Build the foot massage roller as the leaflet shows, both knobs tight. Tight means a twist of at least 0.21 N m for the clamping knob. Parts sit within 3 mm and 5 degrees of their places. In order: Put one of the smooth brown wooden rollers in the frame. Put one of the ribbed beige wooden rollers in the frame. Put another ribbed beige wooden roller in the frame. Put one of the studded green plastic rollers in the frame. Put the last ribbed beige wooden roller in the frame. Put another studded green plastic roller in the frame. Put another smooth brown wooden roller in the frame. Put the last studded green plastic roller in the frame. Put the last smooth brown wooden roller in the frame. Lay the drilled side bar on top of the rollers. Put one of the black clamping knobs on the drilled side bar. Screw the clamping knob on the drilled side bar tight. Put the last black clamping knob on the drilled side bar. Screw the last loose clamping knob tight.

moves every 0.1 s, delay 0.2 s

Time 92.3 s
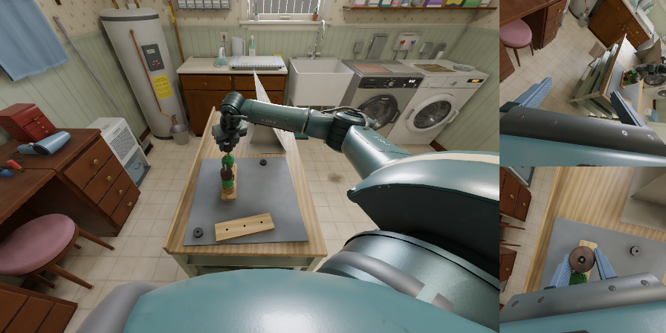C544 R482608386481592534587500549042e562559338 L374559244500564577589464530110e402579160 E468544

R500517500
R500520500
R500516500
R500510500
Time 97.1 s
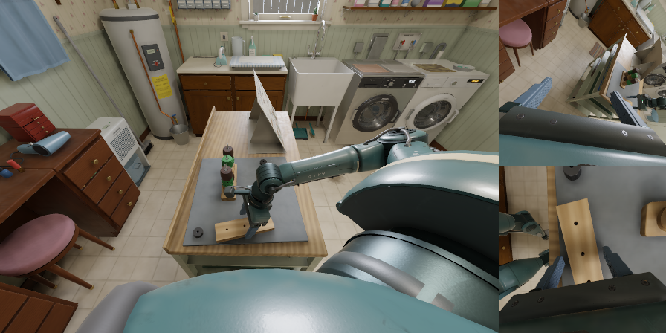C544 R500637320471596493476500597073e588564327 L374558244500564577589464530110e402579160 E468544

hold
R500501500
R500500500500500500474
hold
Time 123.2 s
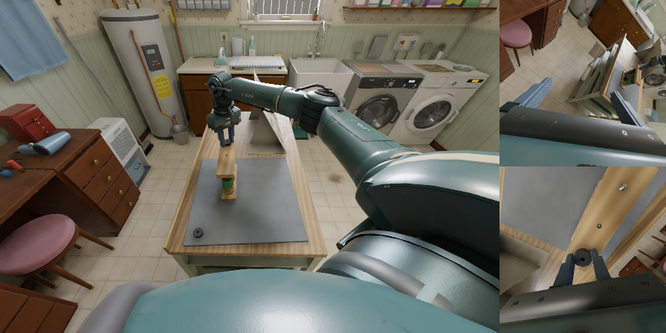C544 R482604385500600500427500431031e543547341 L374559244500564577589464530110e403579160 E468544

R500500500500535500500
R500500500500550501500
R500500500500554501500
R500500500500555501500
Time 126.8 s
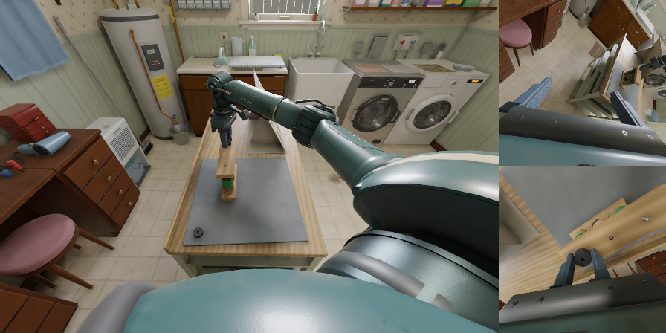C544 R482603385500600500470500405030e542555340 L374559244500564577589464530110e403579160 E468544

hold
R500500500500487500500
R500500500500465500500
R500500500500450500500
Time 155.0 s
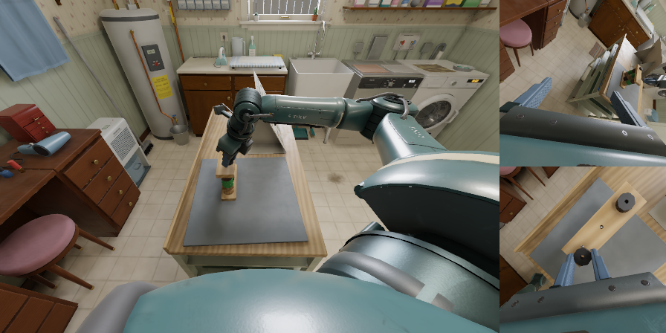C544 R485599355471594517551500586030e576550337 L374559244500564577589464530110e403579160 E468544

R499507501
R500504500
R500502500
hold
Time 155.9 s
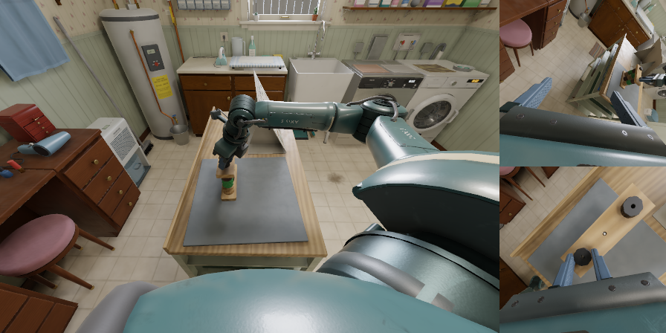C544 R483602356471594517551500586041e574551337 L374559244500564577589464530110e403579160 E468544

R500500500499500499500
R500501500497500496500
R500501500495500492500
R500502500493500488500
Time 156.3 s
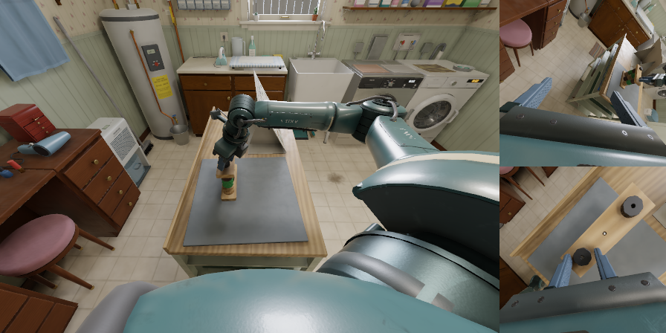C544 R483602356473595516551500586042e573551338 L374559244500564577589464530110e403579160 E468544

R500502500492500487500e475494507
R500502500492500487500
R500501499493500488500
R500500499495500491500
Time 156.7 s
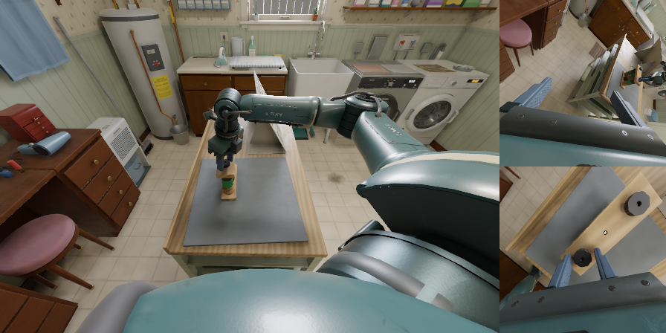C544 R484603356491599505551500586042e563549340 L374559244500564577589464530110e403579160 E468544

R501500500497488495500
R501500500499466498500
R500500500500450499500
R499500500501446500500
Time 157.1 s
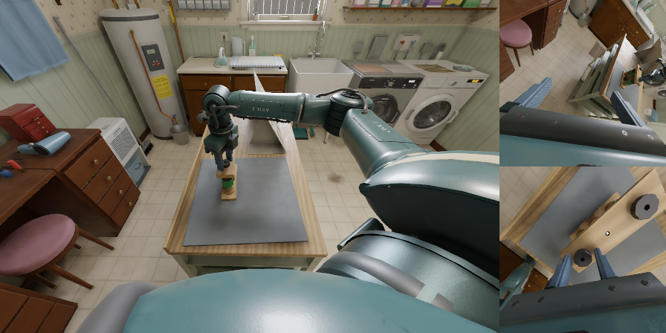C544 R484603356500600499530501595042e558548341 L374559244500564577589464530110e403579160 E468544

R500500500501445500500
R500500500500445500500
R500500500500444499500
R500500500500444499500
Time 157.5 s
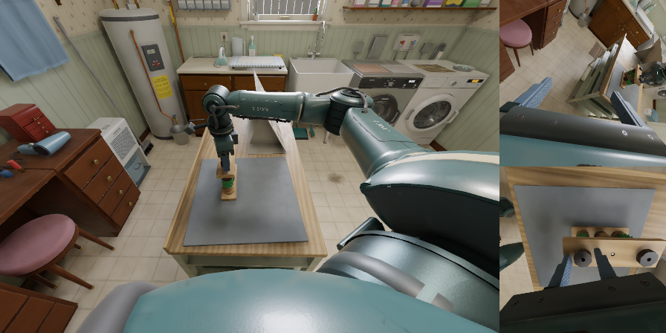C544 R484603356500600500452500588042e557548341 L374559244500564577589464530110e403579160 E468544

R500500500500445500500
R500500500500445500500
R500500500501445500500
R500500500500445500500e499494501
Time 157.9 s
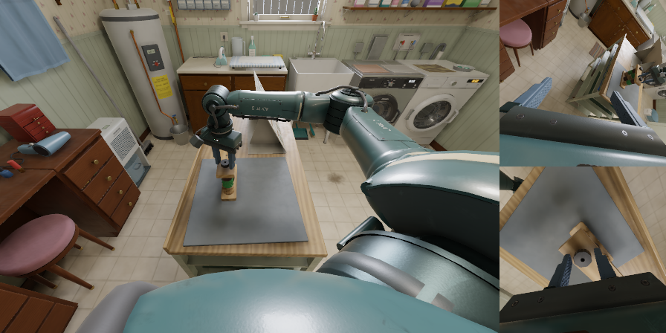C544 R484603356500600500403500524042e557547341 L374559244500564577589464530110e403579160 E468544

R500500500500444499500
R500500500500444500500
R500500500500445500500
R500500500500445500500
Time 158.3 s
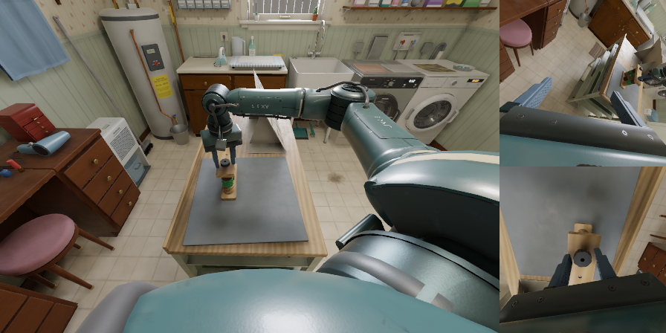C544 R484603356500600500416500445042e557545341 L374558244500564577589464530110e402579160 E468544

R500500500501457500500
R500500500501479500500
hold
hold
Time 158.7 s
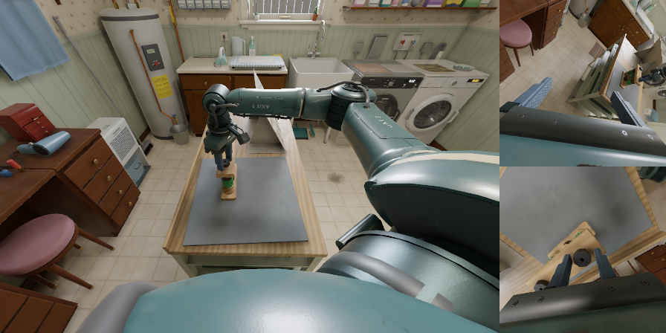C544 R484603356500600500460500408042e558545341 L374558244500564577589464530110e402579160 E468544

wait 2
R500500501500500500484
R500499501500503500500
R500499500500523500500
R499500500499543500500
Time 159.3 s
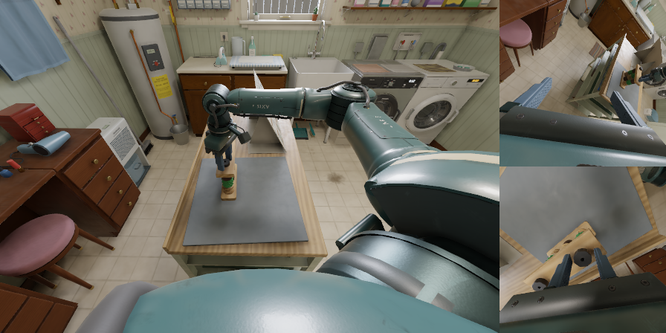C544 R484603356500600500461500408042e558545341 L374558244500564577589464530110e402579160 E468544

R500501500499553500500
R500500500500555500500
R500500500500555501500
R500500500500555501500
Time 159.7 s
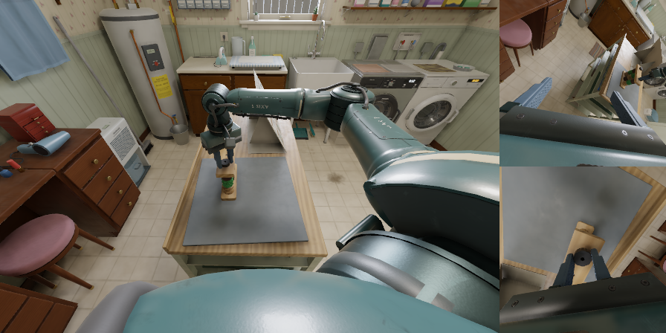C544 R484602356500600500414500449031e557545341 L374558244500564577589464530110e402579160 E468544

R499500500500556501500e500499500
R499500500500556501500
R499500500500555501500
R499500500500555501500
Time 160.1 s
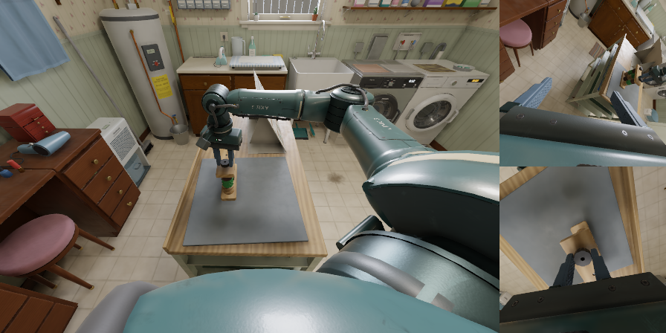C544 R484603356501600500407500537031e557546341 L374559244500564577589464530110e403579160 E468544

R499500500500556501500
R499500500500556501500
R499500500500555501500
R499501500500555501500
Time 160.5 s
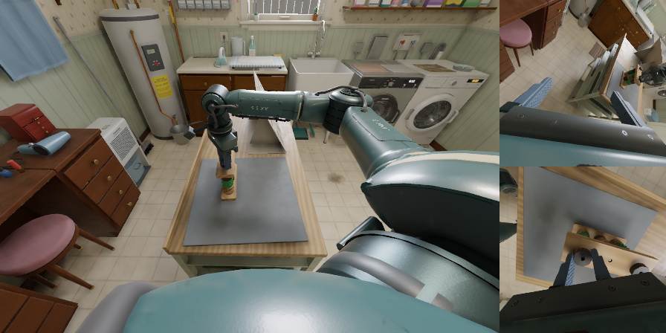C544 R484603356501600500464501593031e557548341 L374559244500564577589464530110e403579160 E468544

R500501500500556501500e501499500
R500500501500556501500
R500500501500555500500
R500500501500555500500
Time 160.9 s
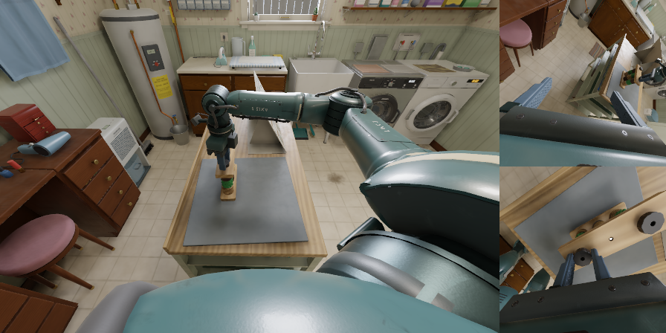C544 R483603356500600500544500590031e557548341 L374559244500564577589464530110e403579160 E468544

R501500501500556500500
R501500501500556501500
R501500501500556501500
R501501501500556500500
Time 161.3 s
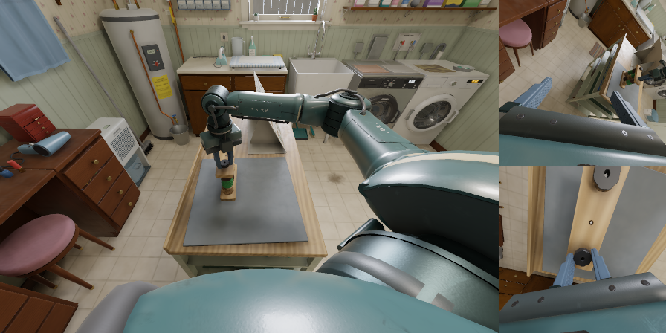C544 R483603356500600500596500529031e557549341 L374559244500564577589464530110e403579160 E468544

R500501502500556500500
R501501502500555500500
R501501501500555500500e501500500
R501501501500556501500
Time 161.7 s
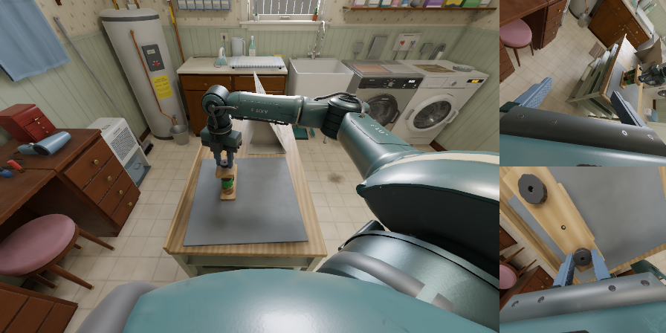C544 R483603356500600500587500450031e557551341 L374559244500564577589464530110e403579160 E468544

R501501501500556500500
R501501501500552500500
R501501501500533500500
hold
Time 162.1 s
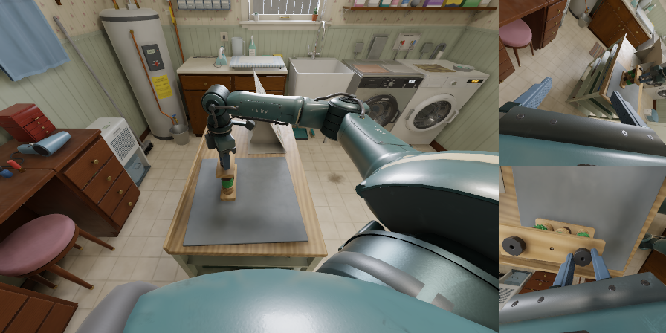C544 R483603356500600499524499403031e557552341 L374559244500564577589464530110e403579160 E468544

hold
hold
R501501501501500500510
R501501501501500500509
hold
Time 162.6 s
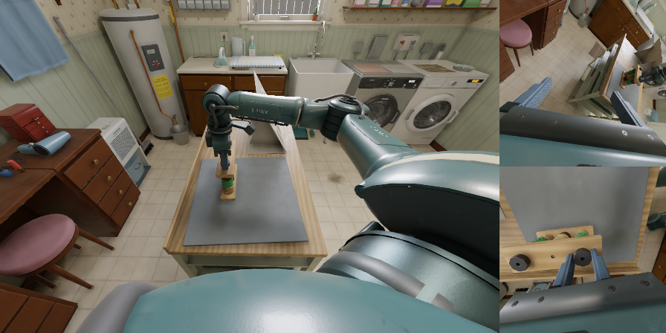C544 R483603356500600499514499401031e557552341 L374559244500564577589464530110e403579160 E468544

hold
R499499499500488500500
R499499500500466499500
R499500500500450499500
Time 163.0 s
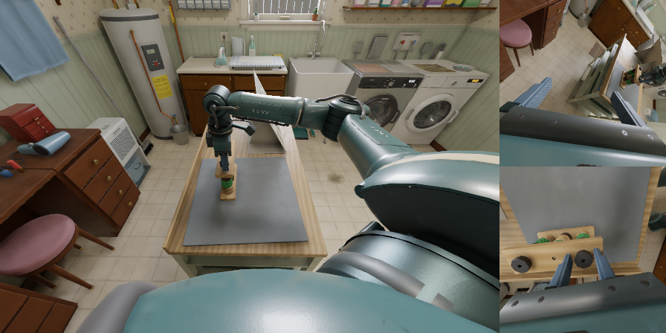C544 R484603356500600500516500401040e557552341 L374559244500564577589464530110e403579160 E468544

R500500500500445500500
R500500500500445500500
R500500500500445500500
R500500500500445500500
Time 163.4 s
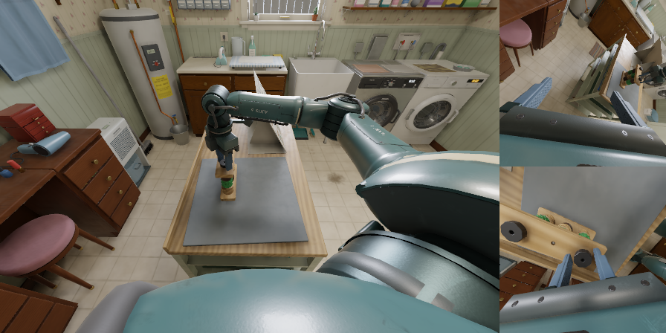C544 R483603356500600500570500428040e557551341 L374559244500564577589464530110e403579160 E468544

R500500500501444500500
R500500500501444500500
R500500500500445500500
R500500500500445499500e499493501
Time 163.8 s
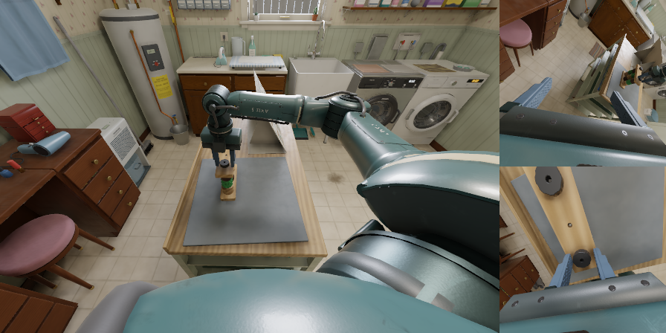C544 R483603356500600500600500502040e557550341 L374559244500564577589464530110e403579160 E468544

R500500500501445499500
R500500500500445500500
R500500500500445500500
R500500500500444500500
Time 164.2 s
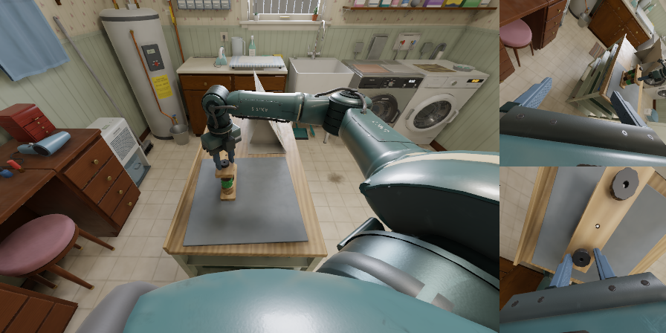C544 R483603356500600500559500581040e557548341 L374559244500564577589464530110e403579160 E468544

R500500500500444500500
R500500500500445499500
R500500500501445499500
R500500500500445500500
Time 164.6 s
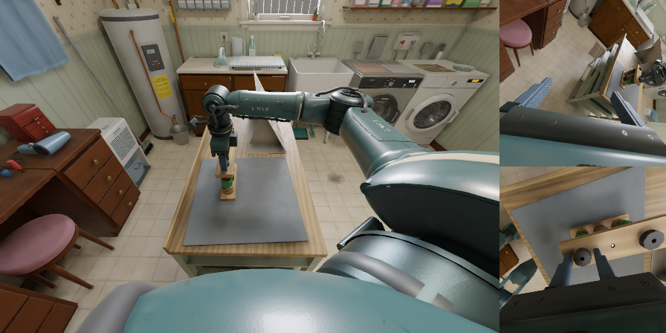C544 R483603356500600500490500600040e557548341 L374559244500564577589464530110e403579160 E468544

R500500500500445500500
R500500500500444500500
R500500500500444500500
R500500500500445499500
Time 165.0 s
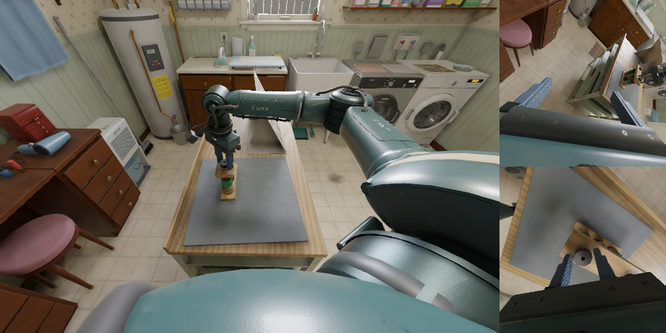C544 R483603356500600500415500553040e557547341 L374559244500564577589464530110e403579160 E468544

R500500500501445499500
R500500500501445500500
R500500500500445500500
R500500500500445499500e501495500
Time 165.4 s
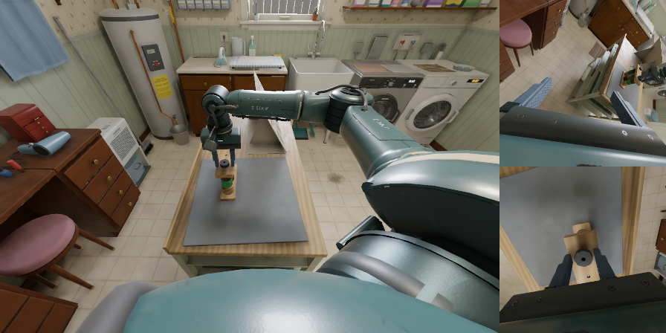C544 R483603356500600500401500484040e557547341 L374559244500564577589464530110e403579160 E468544

R500500500500444499500
R500500500500457500500
R500500500500479500500
hold
